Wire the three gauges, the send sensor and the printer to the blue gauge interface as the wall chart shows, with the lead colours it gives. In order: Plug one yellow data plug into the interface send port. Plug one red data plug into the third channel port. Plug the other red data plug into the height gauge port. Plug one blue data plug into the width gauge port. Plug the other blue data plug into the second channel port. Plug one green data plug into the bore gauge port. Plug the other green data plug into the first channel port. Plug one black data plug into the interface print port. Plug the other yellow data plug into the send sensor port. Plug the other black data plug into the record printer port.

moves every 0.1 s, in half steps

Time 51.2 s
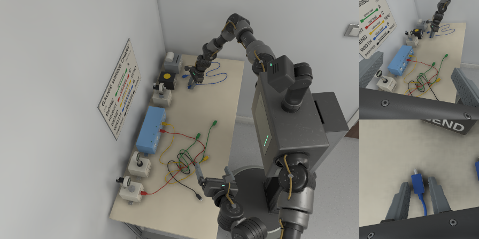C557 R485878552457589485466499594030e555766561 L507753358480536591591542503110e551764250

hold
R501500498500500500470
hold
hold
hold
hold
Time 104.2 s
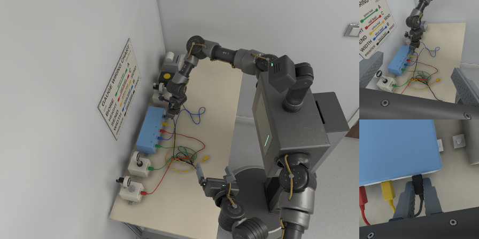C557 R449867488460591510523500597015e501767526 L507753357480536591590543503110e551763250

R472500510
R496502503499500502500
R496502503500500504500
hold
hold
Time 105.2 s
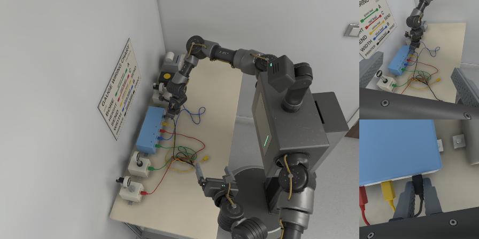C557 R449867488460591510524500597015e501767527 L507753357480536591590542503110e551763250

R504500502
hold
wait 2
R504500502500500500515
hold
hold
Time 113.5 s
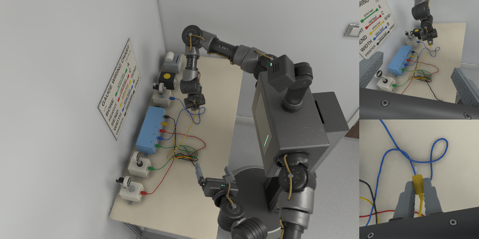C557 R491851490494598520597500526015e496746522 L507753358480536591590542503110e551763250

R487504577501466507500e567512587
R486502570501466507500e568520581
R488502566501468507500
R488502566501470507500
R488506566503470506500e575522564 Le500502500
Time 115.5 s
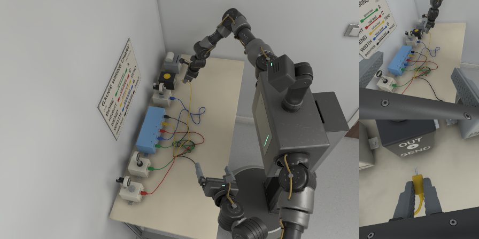C557 R476864553458590511527501596015e549758561 L507753358480536591590542503110e551764250

R475530518
R485518503502496501500
hold
hold
hold
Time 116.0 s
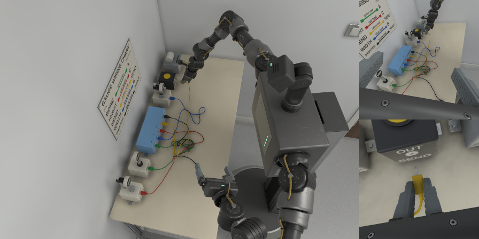C557 R474867554457590511524500597015e546760560 L507753358480536591590542503110e551764251

hold
hold
hold
R497500501
R492500503
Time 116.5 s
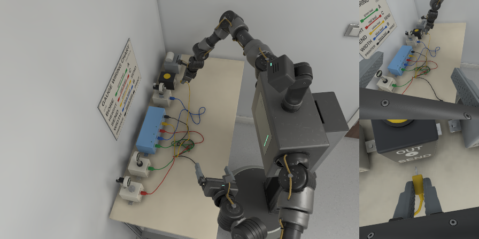C557 R474867554457590511524500597015e546760560 L507753358480536591591542503110e551764251

R489500503
R489500503
R489500503
R487498502
R487498504
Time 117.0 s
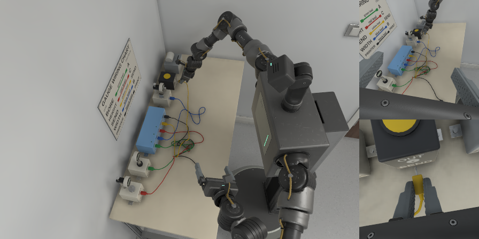C557 R471867555457590511524500597015e544760559 L507753358480536591591542503110e551764251

R487498504
R487500502
R487500502
R487500502
R487500504
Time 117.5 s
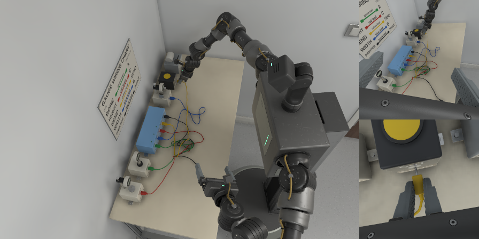C557 R469867555458590510524500597015e542760558 L507753357480536591590543503110e551764251

R481500506501500503500
R480502508
R480502508
R483502507
R479502509
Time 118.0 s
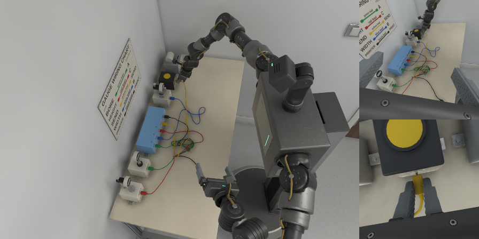C557 R466867556457590510523500597015e540761557 L507753357480536591590543503110e551764251

R475502509
R472502510
R469502511
R496504503500500500500
R496502503501502503500
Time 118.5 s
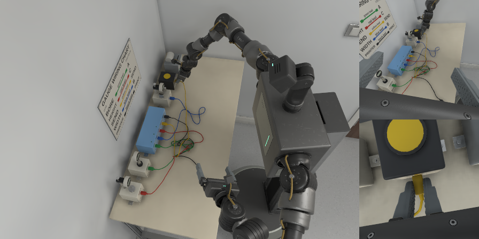C557 R465867556458590510523500597015e538761557 L507753357480536591590543503110e551764251

hold
hold
hold
hold
R498502504501500503500
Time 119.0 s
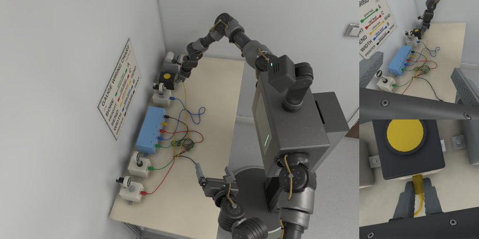C557 R465867556458590510524500597015e539761557 L507753357480536591590543503110e551764250

R501502503
hold
hold
R502500501500500500515
R504500502
hold
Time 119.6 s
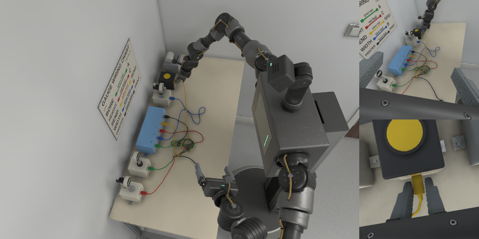C557 R465867556456589510524500597027e540761557 L507753358480536591591542503110e551764250

hold
R503498499
R509480496
R518458491502498501500
R532438478506488501500
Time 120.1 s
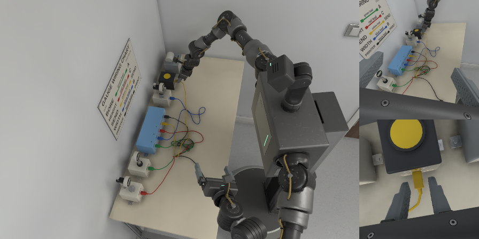C557 R467863556456589511523500597030e544759559 L506753358480536591591542503110e551764251

R542432459512476499500
R542444425516464499500
R536466397519458499500
R531484381520454497500
R528492377520452497500
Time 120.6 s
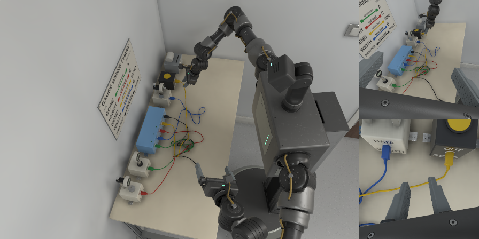C557 R477852534454588509491485598030e552756562 L507753358480536591591542503110e551764251

R527496379518452496500e452500484
R527498376519452494500e429500476
R526496378519454494500e411498467
R527498376518454491500
R527498376518452491500
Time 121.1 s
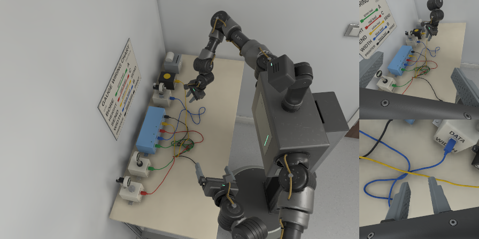C557 R484851504455589505453471583030e534756555 L507753358480536591590542503110e551764251

R527498376516452490500
R529500375515450490500e366496403
R529500375513450489500
R527500376514450487500
R527498376512450486500
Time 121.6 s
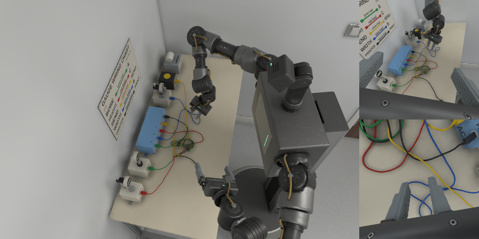C557 R491851473462593498420469552030e503756531 L507753358480536591590542503110e551764251

R527500374510450485500
R527500374507450483500e426492369
R529502375504448484500e445496381
R528502377502446483500e461502398
R530504374499446481500e469508412
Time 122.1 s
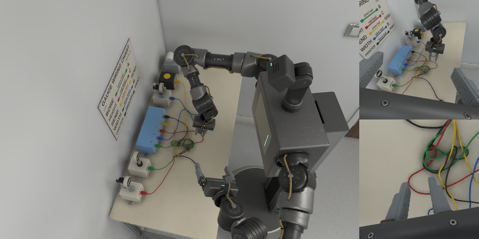C557 R498851443478597489403479510030e485755499 L507753358480536591590542503110e551764251

R528504373495446479500e481510420
R527504374491444477500
R527506374489444478500
R527508376485444476500
R527508376483446477500
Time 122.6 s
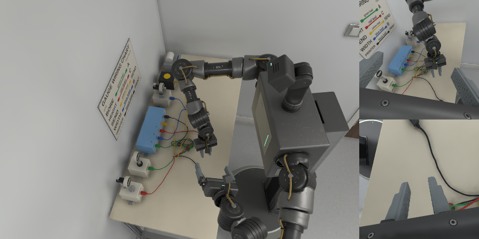C557 R505853412504597478406496465030e482759481 L507753358480536591591542503110e551764251

R527510376478446477500
R526514381477448479500
R523526395474452480500e506542437
R518536414475456483500
R509540448481470488500
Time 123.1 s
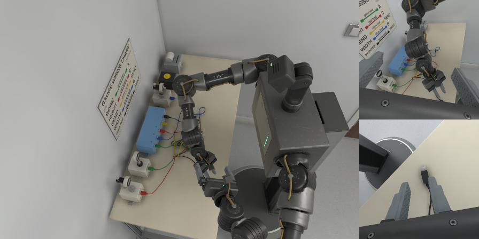C557 R510858387530590468426501433030e482769465 L507753357480536591591542503110e551764251

R503536477489486494500
R500522496
hold
hold
hold
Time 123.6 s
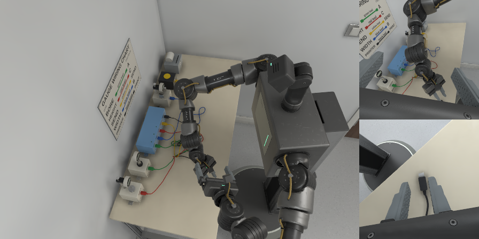C557 R511862384534588466430499428030e484773463 L507753358480536591590542503110e551764251

hold
R497522501501504498500
R497542501501506498500
R500558500500506500500
R498556499
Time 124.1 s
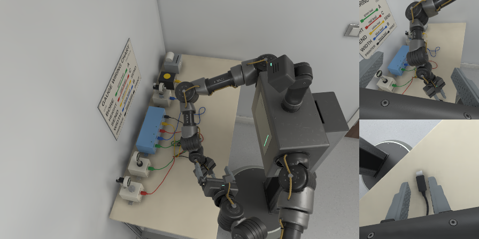C557 R510869384534588465428500430030e485778463 L507753358480536591591542503110e551764251

R500548500
R500538500
R500524500
R500514500
R500506500
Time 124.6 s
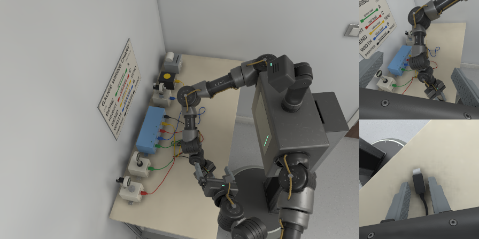C557 R510878384533588465428500431030e487784462 L507753358480536591591542503110e551764251

hold
hold
R500500500502500501470
hold
hold
hold
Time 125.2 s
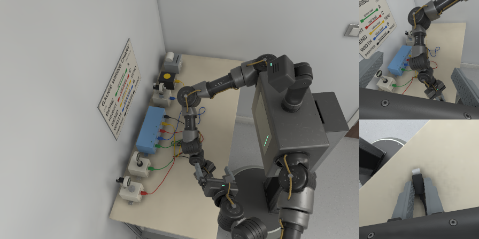C557 R510878384533588466428500431015e487784461 L507753358480536591591542503110e551764251

hold
hold
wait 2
R502478501
R501452503501502498500
R499428511504508497500
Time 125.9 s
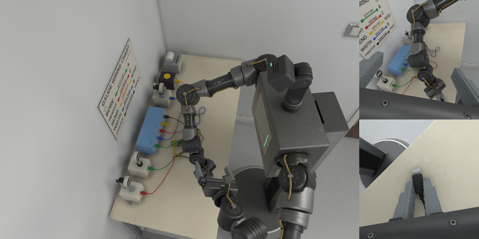C557 R510872384533588466427501431015e486781462 L507753357480536591591542503110e551764251

R496418525508516497500
R494428558513526498500
R491446590516534499500
R489464612517536498500
R488472618519538499500
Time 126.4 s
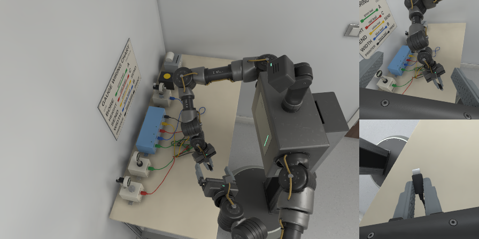C557 R508859400526591468414507449015e483770478 L507753357480536591590542503110e551764250

R487478620518538500500
R488480618517538502500e514464598
R489484616515538501500e520466599
R488486618515540501500e528470598
R488488618515540501500e534474599
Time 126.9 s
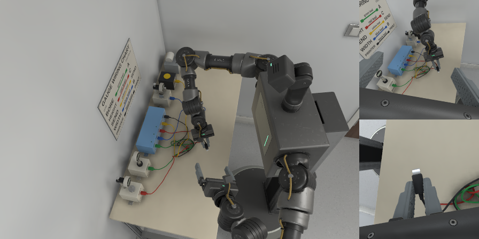C557 R505854432515596474402511485015e487762503 L507753357480536591591542503110e551764250

R486488617512540502500e542472601
R488490618512540504500
R488490618512540504500
R488494618511540506500
R486494617511540506500
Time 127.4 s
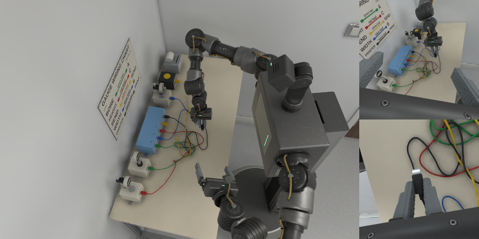C557 R502851460504598480402508520015e500757527 L507753358480536591591542503110e551764250

R488496618510540507500e576482587
R487498620510540507500e581482583
R488498618507540508500e590486579
R486498617507540508500
R486500617505540507500
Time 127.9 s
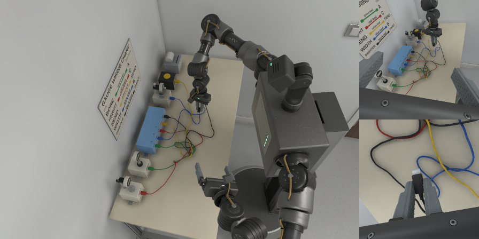C557 R498851489492599487414500552015e521754548 L507753358480536591590542503110e551764251

R486502617504542509500
R487502620503542511500
R488504618503542511500
R487504620503540511500
R486506617501540512500
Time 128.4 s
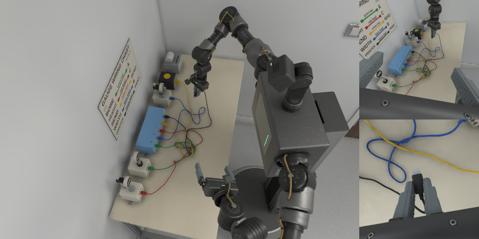C557 R495852518480598494438492578015e545754560 L507753358480536591590542503110e551764251

R485508619501540512500
R486510617500540513500
R487510620498540512500
R488512618497542514500
R485512619497540514500
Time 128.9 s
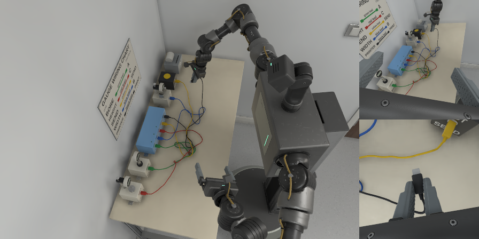C557 R492854547469595501469489594015e562755564 L507753358480536591590542503110e551764251

R487514620497540514500
R486516617494538515500
R488520618493540514500
R486522617492540516500
R483522615492538516500
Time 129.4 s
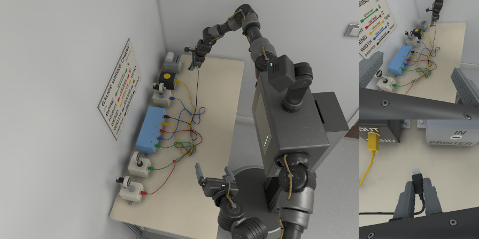C557 R488859576459591507503494600015e565756564 L507753358480536591590542503110e551764251

R476530607492538516500
R469538594493536514500
R470538561494524511500
R476532528497512505500
R487518507
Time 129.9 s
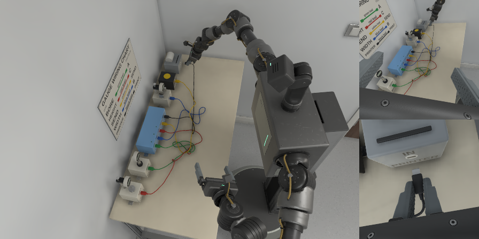C557 R482867593454588511524501597015e555761562 L507753358480536591591542503110e551764251

R494506499
hold
hold
hold
R497500501
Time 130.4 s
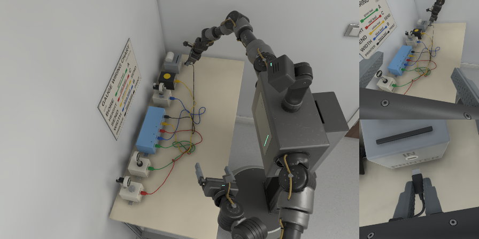C557 R482867593454588511524500597015e554762562 L507753358480536591590542503110e551764251

R493500501
R488500501
R488500501
R487500502
R487500502
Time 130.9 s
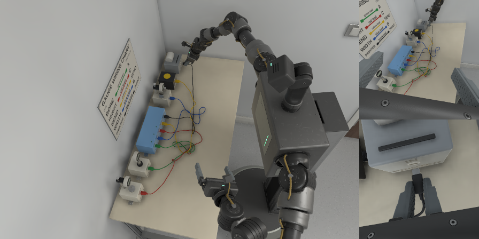C557 R479867593454588511524500597015e551763561 L507753358480536591591542503110e551764251

R487500502
R487500502
R487500502
R487498502
R487500504
